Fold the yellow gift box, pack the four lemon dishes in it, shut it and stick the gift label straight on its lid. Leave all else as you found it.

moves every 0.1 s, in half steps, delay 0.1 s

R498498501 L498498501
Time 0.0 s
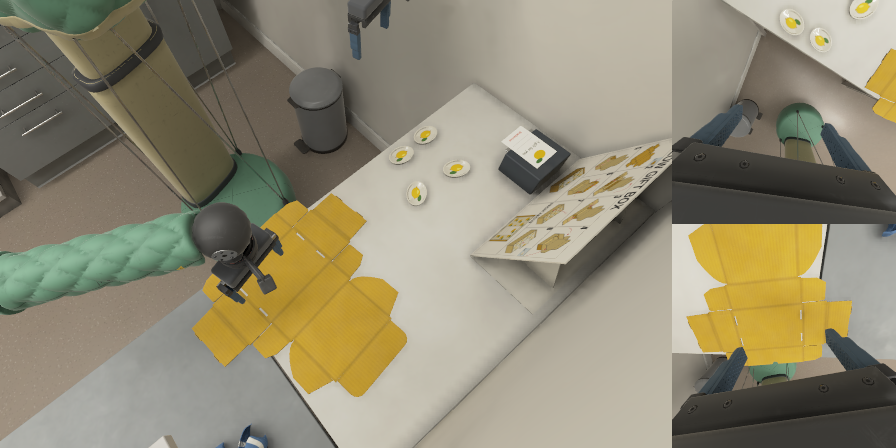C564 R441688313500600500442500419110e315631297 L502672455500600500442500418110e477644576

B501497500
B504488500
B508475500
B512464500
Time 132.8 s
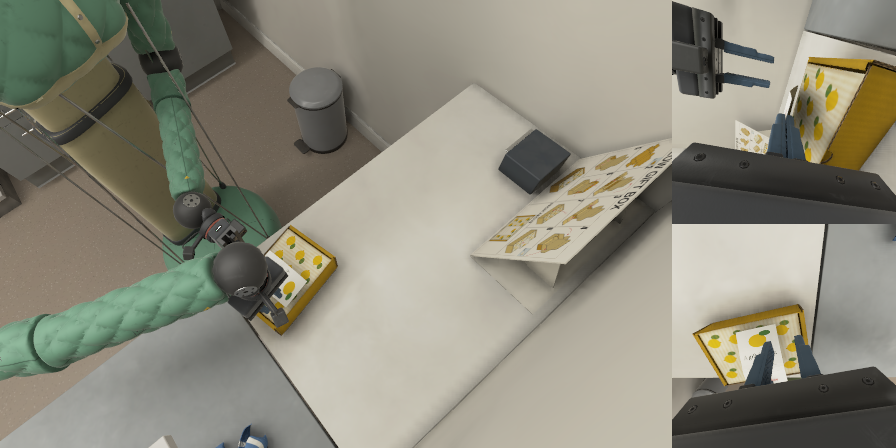C564 R446707307499600500439500421030e326658275 L435712326577517439486598511000e353693479

R522554536499502498500e526518527 L493522504
R511552519 L493522504
R502546511 L494522506
R499530503 L497512507
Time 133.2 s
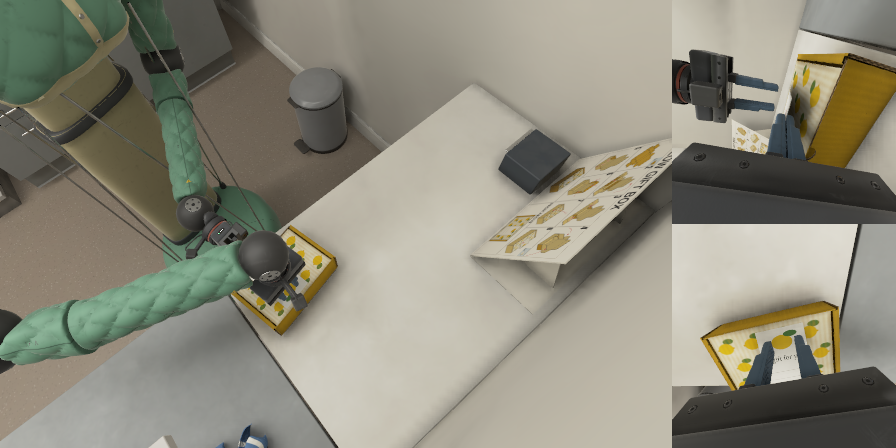C564 R450717314500600500438500421030e329661280 L434717326577517439486598511000e353693480

R499520503
R501512502 L499498503
R499510503500502500500
R494492506
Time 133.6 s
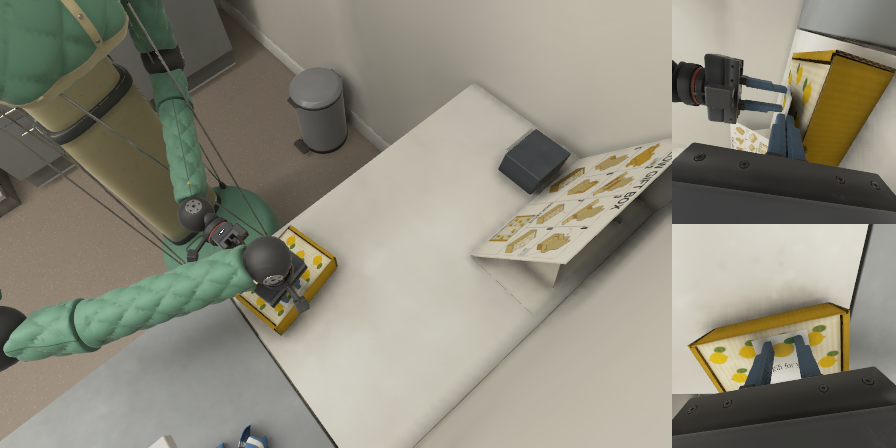C564 R450722314500600500438500421030e329662281 L434718327577517439486598511000e353693480

R488480512
R481478519
R474486523
R480502517
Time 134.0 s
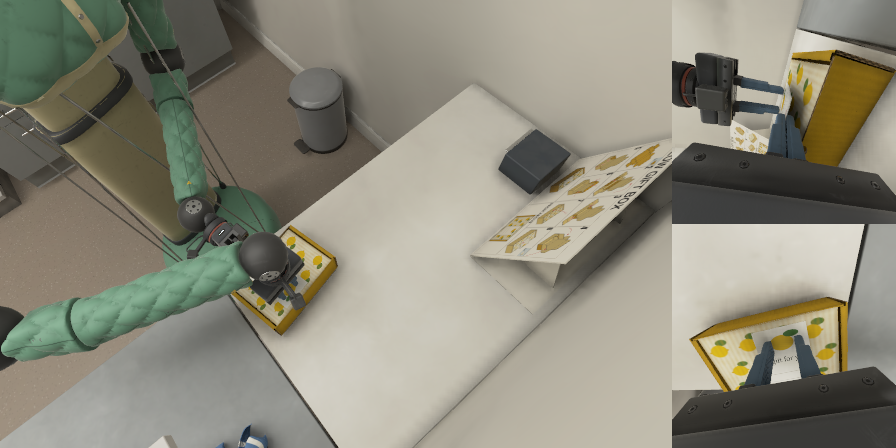C564 R448719316500600500438500422030e327662280 L434718327577517439486598511000e353693480

R491512508
R499516503
R500516500 L501498502500500500514
L501494502
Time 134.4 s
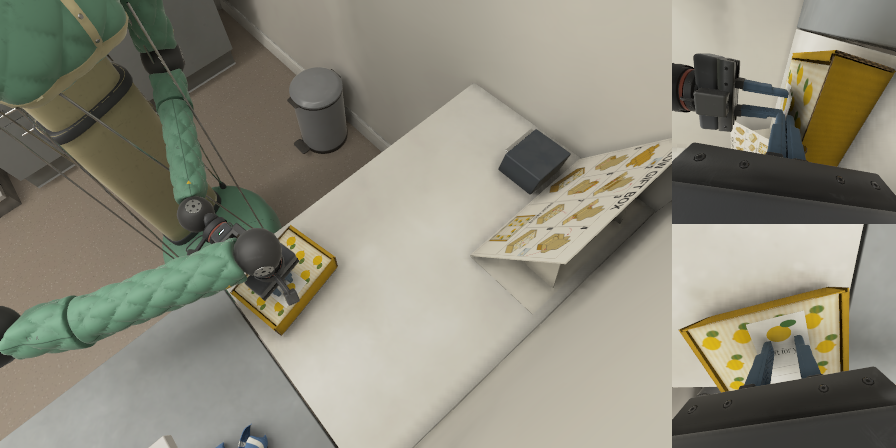C564 R445721318500600500438500422029e325663281 L434718327577518439486598511000e353693480

R498510501 L501490502
hold
L496496505
L479494522
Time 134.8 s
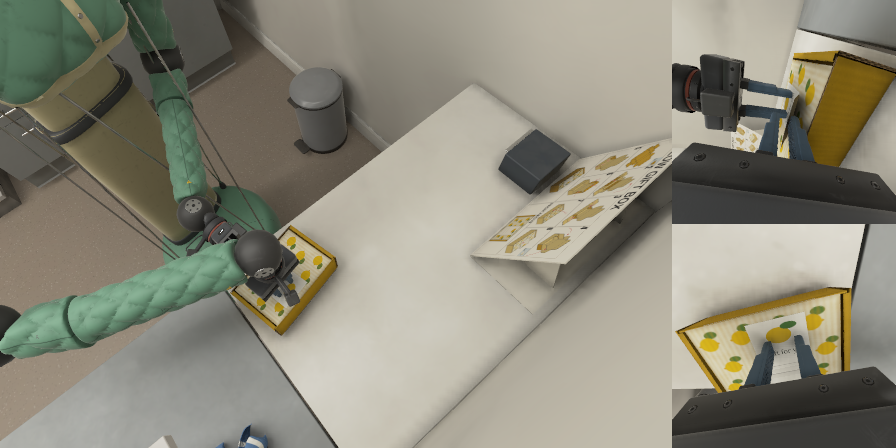C564 R445722317500600500438500422030e325664281 L434717327577517439486598511014e353693480

L464490541
L473484556
R498502504 L495480561499500498505
R494490509 L518478564
